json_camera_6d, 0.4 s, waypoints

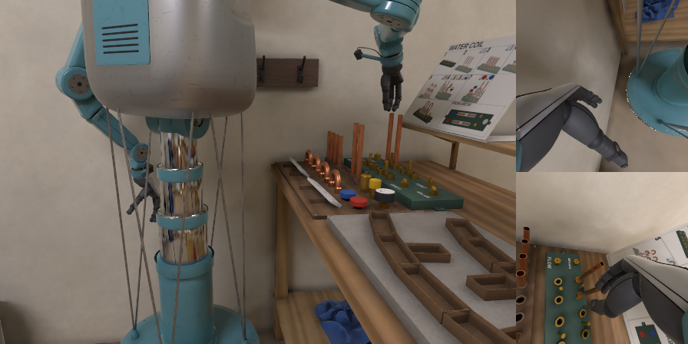R 411 -206 1136, -6 99 14, 64 -6 76, 23, tips 15 27 124, 21 65 125, 4 65 125. L -397 148 1243, -28 94 -22, -44 -32 -84, 96, tips 15 12 123, 21 -106 124, 4 -106 125. Base. Camera 1078, 0 -97 -25
{"right": {"position": [0.411, -0.206, 1.136], "rotation": [-0.764, -0.137, 0.630, 0.642, -0.064, 0.764], "gripper": 0.023, "thumb": [0.015, 0.027, 0.124], "index": [0.021, 0.065, 0.125], "middle": [0.004, 0.065, 0.125]}, "left": {"position": [-0.397, 0.148, 1.243], "rotation": [0.854, 0.135, -0.503, -0.442, -0.325, -0.836], "gripper": 0.096, "thumb": [0.015, 0.012, 0.123], "index": [0.021, -0.106, 0.124], "middle": [0.004, -0.106, 0.125]}, "base": [0.000, 0.000, 0.000]}

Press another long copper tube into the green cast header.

{"right": {"position": [0.297, -0.167, 1.086], "rotation": [-0.730, -0.146, 0.667, 0.678, -0.030, 0.735], "gripper": 0.023, "thumb": [0.015, 0.027, 0.124], "index": [0.021, 0.064, 0.125], "middle": [0.004, 0.066, 0.125]}, "left": {"position": [-0.397, 0.149, 1.243], "rotation": [0.854, 0.135, -0.502, -0.441, -0.323, -0.837], "gripper": 0.096, "thumb": [0.015, 0.012, 0.123], "index": [0.021, -0.106, 0.124], "middle": [0.004, -0.106, 0.125]}, "base": [0.000, 0.000, 0.000]}
